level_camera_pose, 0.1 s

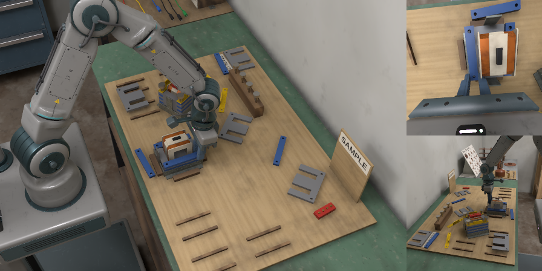R -18 1072 867, -10 99 -4, -38 0 92, 18. Base. Camera 1138, 0 76 66, 100 1 0
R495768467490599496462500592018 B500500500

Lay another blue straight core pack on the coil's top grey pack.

R495768467490599496462500592033
